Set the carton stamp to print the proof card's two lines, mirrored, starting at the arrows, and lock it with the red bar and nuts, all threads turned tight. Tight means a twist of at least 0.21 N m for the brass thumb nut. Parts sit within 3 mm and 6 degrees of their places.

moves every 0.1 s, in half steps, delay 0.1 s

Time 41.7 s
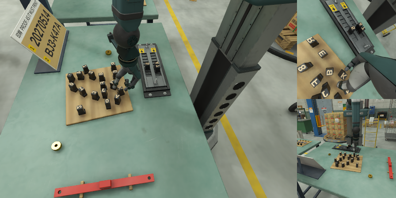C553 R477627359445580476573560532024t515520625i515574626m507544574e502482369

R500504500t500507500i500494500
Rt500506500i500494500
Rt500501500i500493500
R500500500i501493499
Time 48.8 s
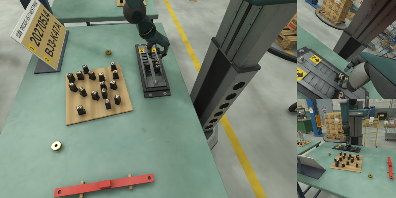C553 R511618400488599510599511511020t515523624i515571625m506544571e495475389

R424484435507518529500m500500502
R418498430504522532500m500499501
R416500431502526533500
R416502431500528532500
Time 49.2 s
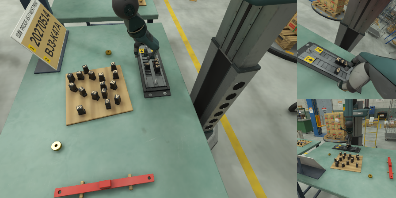C553 R495612387470594518595530500022t515521624i515573625m506544574e501468381

R417502433497530528500
R424502441496528527500
R436502452494524521500
R453504465495518516500
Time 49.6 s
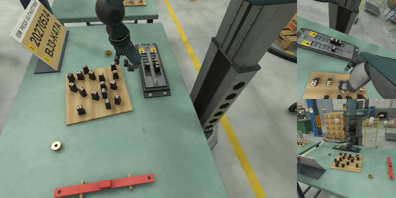C553 R477612372456586525585550480022t515521624i515573625m506543574e502470376

R467504475496512512500
R480506483496508508500
R486510490497506505500
R492516494
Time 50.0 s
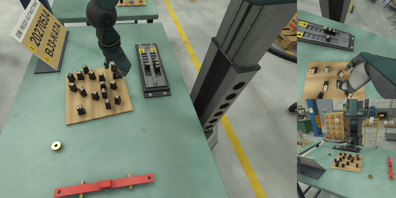C553 R469612367451583528577556470022t515521624i515573625m506543574e502472374

R497520499
R500522500
R501520502
hold
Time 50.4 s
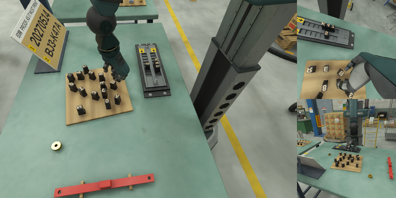C553 R468617365450582528576557468022t515521624i515573625m506543574e501476373

hold
R502500499
hold
hold
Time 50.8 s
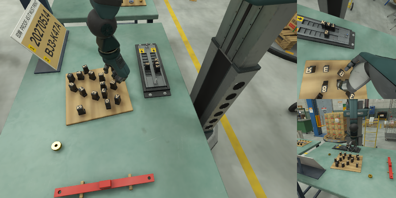C553 R468618366450582528576557468022t515521624i515573625m506543574e501477373

hold
R501514502
R501530502
R498540501
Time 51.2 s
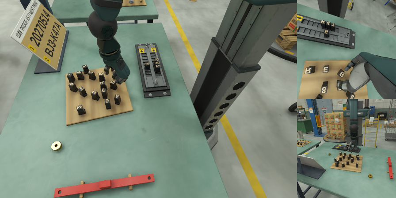C553 R468620366450582528576557468022t515521624i515573625m506543574e501478373

R498542501
R500532500
R502520499t500504500i499496500
R500510500
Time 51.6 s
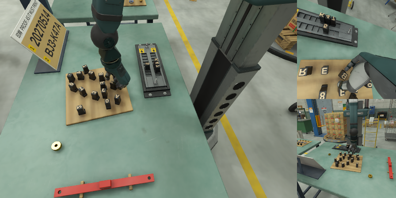C553 R468628366450582528576557468022t515521624i515573625m506543574e499486372

R500504500i500496500
Rt500503500i500495500
Ri500495500
Rt500500501i500495500
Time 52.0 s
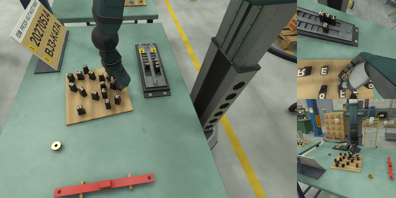C553 R468629366450582528576557468016t515525624i515568625m506543574e499487372

Rt500498500i500494500
Ri500494500
Rt500503499i500498499
Rt501510498i501495498m500500499
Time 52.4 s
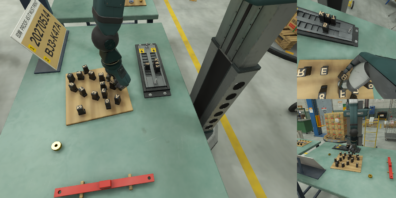C553 R468629366450582528576557468015t515523624i515563626m506543574e499487372

Rt501515497i501491497m500500497
Rt501513497i502489496
Ri502489497m500500497
R498496501m500500497
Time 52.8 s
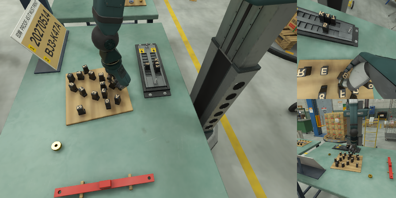C553 R468629366450582528576557468008t515529623i516561625m506543571e499487372

R498476501m500500497
R501450502500502500500t501510498i502489496m500500497
R509426510499512503500
R518416522499526504500i502488496m500500497
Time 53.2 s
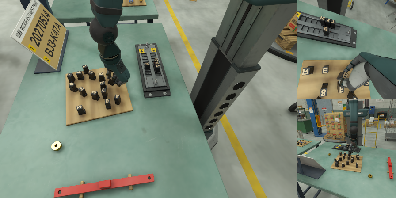C553 R468621366450582529575557467008t515529623i516561625m507543568e500482373

R530442541499550509500
R542476558496570512500i501489496m500500497
R547494565494580513500
R545498567493584511500
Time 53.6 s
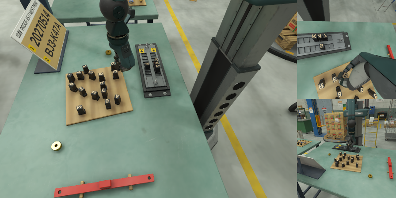C553 R476611376460580545551561439008t515529624i516561625m507543565e502468378

R546500569491586511500m500501498
R546500569489588512500
R546500569489590510500
R545498572487592511500
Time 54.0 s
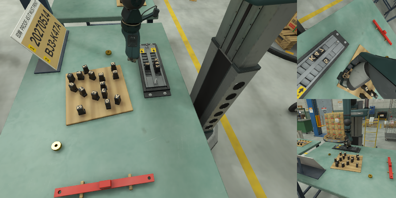C553 R487611392488581557497557418008t515529624i516561625m507544563e500464387

R543498574485594511500
R544498576485596511500
R546498575483598512500
R545500574483596512500
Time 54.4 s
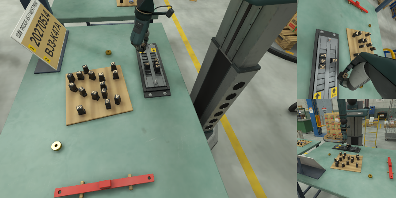C553 R498611407518588544437545436008t515529624i516561625m507544563e497463401

R538500563487582511500
R529500551489564510500
R521504537492546507500
R514506525495530504500
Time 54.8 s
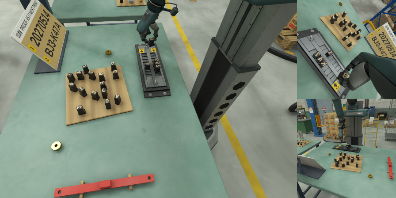C553 R506611418530593520409534477008t515529624i516561625m507544563e495465417

R508508516499518503500
R506512513499510503500
R504518507
R501518504500502500500
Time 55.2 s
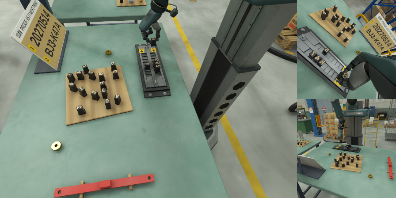C553 R508613420530594514406532489008t515529624i516561625m507544563e495469423

hold
R500502500
hold
R500500500
hold
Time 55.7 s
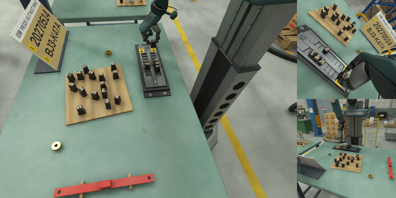C553 R508615421531594514406532489008t515529624i516561625m507544563e494472424

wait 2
R499518498501494496500
R497534499501490491500
R496540501
R499536503
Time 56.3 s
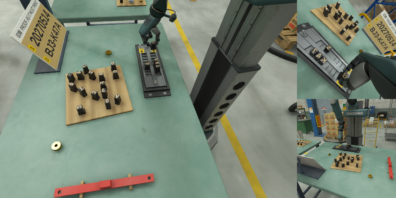C553 R508619421533593516408535486008t515529624i516561625m507544563e492475424

R501526502500500500500
R500516500
R496508495500498500500
R495504491500496500500
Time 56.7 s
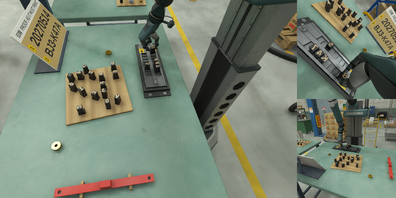C553 R508625421534593516408536485008t515529624i516561625m507544563e491481424

R496506495
R499508498t502511497m500501500
R501508504500502500500
R504508507500504500500
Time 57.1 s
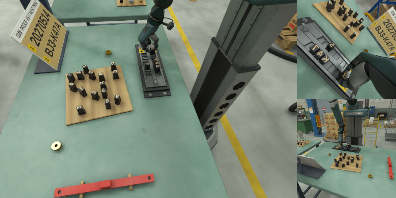C553 R507626420534593517408536484009t516528624i516559624m507545562e490482423

R509506508500504500500
R509504508500504500500
hold
R505502503
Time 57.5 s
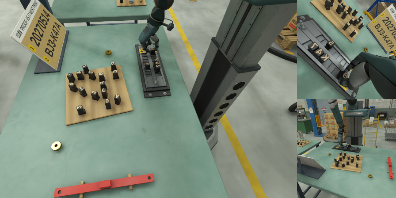C553 R508627421534593516408536486008t517529624i516560624m507545563e490484425

hold
hold
R503500503t500508498i501492498
R503498503t500503499i500497499
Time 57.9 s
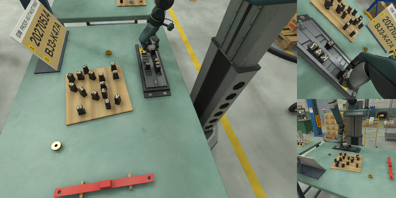C553 R508627421534593515408536487008t517529624i516560624m507545563e490484425

Rt500499500i500501500
Rt500497500i500503500
Rt500496500i500503500
hold
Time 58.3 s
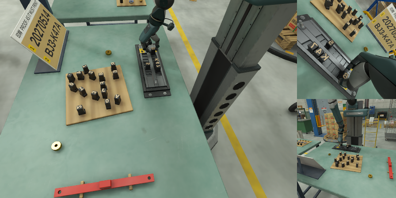C553 R509627422534593516408536487012t516527624i516563625m507545563e490484425

hold
Ri500503500m500499505
R500496500i500504501m500499506
R500476500t499499501m500500506
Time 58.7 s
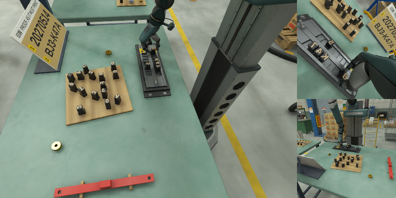C553 R509627422534593516408536487015t516525624i516566625m507545565e490484425

R499454496500498500500t499498501i499503501m500500506
R489436485503480497500m500500502
R477430468506458494500m500500502
R465452444510434491500i500501500m499500502
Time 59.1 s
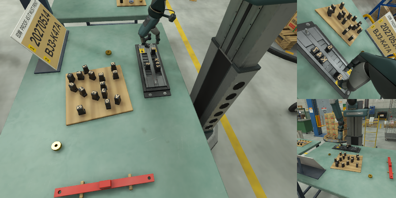C553 R507616420534592521410538477019t515523625i515570626m507544571e493474423

R455480426513414489500
R449496420513406489500
R449500420513408489500m500500502
R449500420513412489500
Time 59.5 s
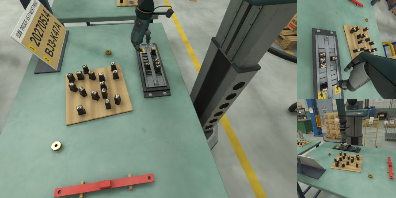C553 R497612406518586547443548433019t515523625i515571626m506544573e496464405

R451502421511414490500
R451502421510418492500m500500501
R450500424510420492500
R451500428510422491500
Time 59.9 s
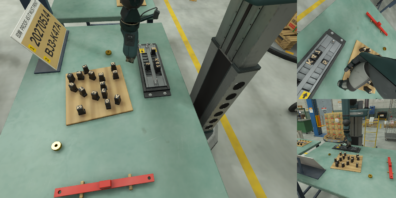C553 R484612390490581557497557418019t515523625i515571626m506544574e499465389

R452502430510422491500
R450500430508424491500
R450500430505428490500
R448500431505428490500
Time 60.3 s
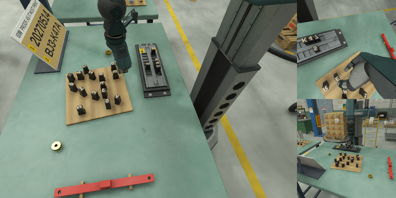C553 R472612374464580549546560435019t515523625i515571626m506544574e501469379

R447500433503430491500
R447498433503432489500
R447498433503432489500
R445500434500432487500
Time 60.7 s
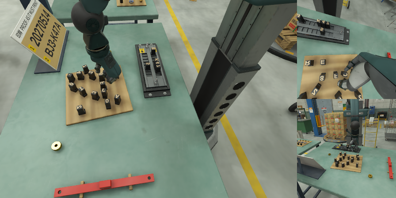C553 R460612358451582528577556470019t515523625i515571626m506544574e502476372

R445500434500434487500
R446500438498440488500
R450500443498444488500
R459500452499456490500
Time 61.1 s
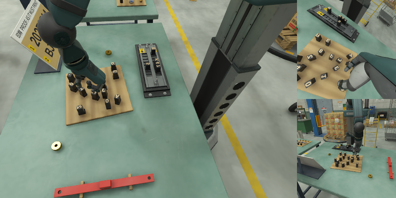C553 R450612345451587506587549505019t515523625i515571626m506544574e501487368

R469502464498468492500
R479502475497478497500
R487504485497486499500
R493510492499492498500
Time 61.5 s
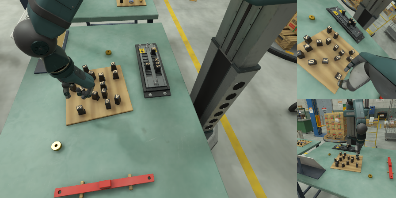C553 R443612335457590492585544529019t515523625i515571626m506544574e501499366

R494516496499494498500
R497520497
R497520499
R500520500
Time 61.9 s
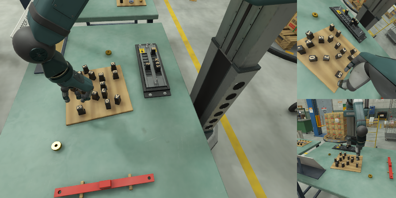C553 R442616334458590490585543532019t515523625i515571626m506544574e501504366

R500516500
R500510500
hold
hold
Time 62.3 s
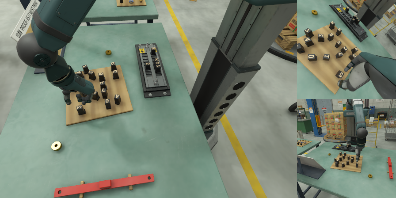C553 R442619334458590490585543532019t515523625i515571626m506544574e501508366

R501522502
R501544504
R501546502500502500500
R498534501t500506500i500493500
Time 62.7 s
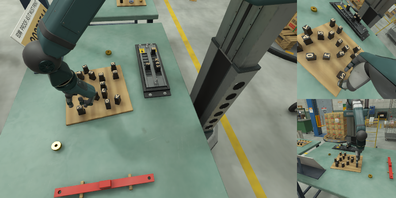C553 R442625335458590491585543531019t515523625i515571626m506544574e502514367

R500518500
R500506500i500493500
R500502500t500505500i501493500
Rt500502499i500496499
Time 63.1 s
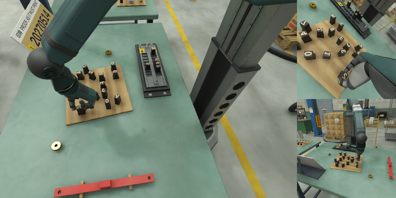C553 R442628335458590491585543531012t515528625i515565626m506544574e503520367

Rt500507498i501492497m500500498
Rt501512497i502488496m500500497
Rt501514496i502488496
Rm500500497
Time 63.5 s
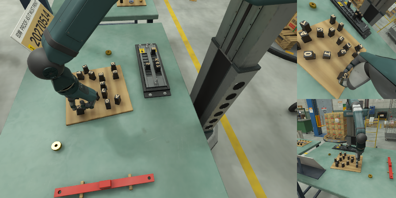C553 R442628335458590491585543531008t515529624i516561625m506544572e503520367

Ri501488496m500500497
Rm500500497
Rm500500497
hold
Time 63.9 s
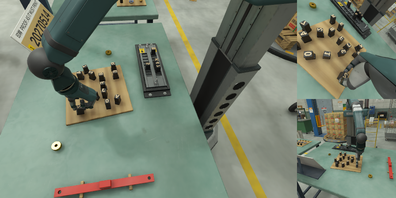C553 R442628335458590491585543531007t515530624i515561625m506544569e503520367

R500496500m500500497
R500476500
R501450502500502500500m500500497
R508424510501510504500
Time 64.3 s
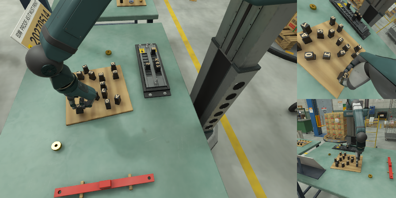C553 R442625335458590491585543531007t515531624i515561625m506544566e502517367

R518416523500524506500m500500497
R534440546502544512500
R546474563502562514500
R553494571502572514500
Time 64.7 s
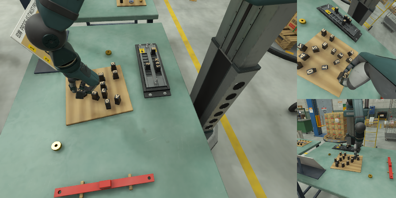C553 R447611342450587503587549510007t515531624i515561625m506544563e501491367

R553500571501574515500
R551502572498574513500
R549502572497576511500
R549502572496578512500
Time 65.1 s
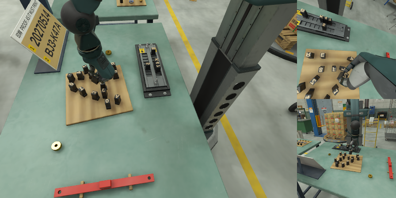C553 R458610359450581530573558463007t515531624i515562625m506544563e502477372

R546500571496580512500
R545500572493580511500
R545500574492582509500
R545500574490584509500
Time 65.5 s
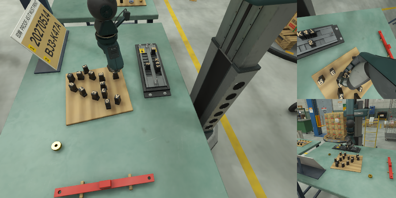C553 R469610375469580552533560428007t515531624i515562625m506544563e501469379

R543498574489586510500
R544500576489588510500
R545500578487588511500
R545498580486590509500
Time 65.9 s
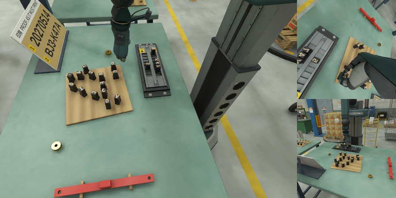C553 R480610392499583556476554419007t515531624i515562625m506544563e499464390

R543498581484592509500
R541498581485594511500
R543498579483592512500
R537500568487578511500
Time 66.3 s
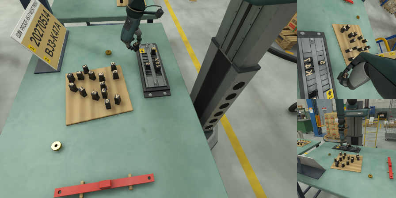C553 R490610408525590536424541449007t515531624i515562625m506544563e497462405

R531502557490562508500
R522504541493544504500
R513504527495528504500
R508508518497516503500
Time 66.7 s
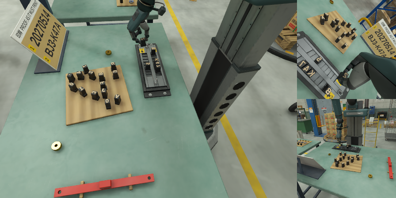C553 R496611417531594516408534483007t515531624i515562625m506544563e496464417

R506514513499510503500
R502518508
R499518503500502500500
hold
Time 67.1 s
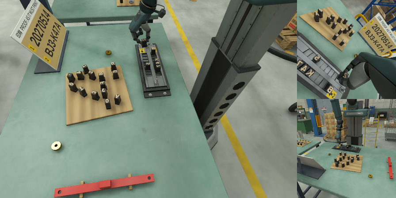C553 R497614419531594513406532488007t515531624i515562625m506544563e495467421

hold
hold
R504520501500502500500
R506540500499504498500
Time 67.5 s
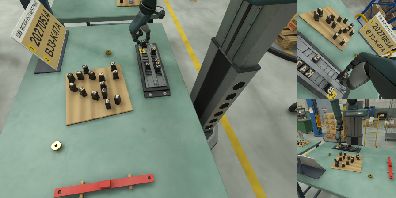C553 R497615419531594512406532489007t515531624i515562625m506544563e494468421

R503544501499504498500
R501536502
R501524502
R500516500
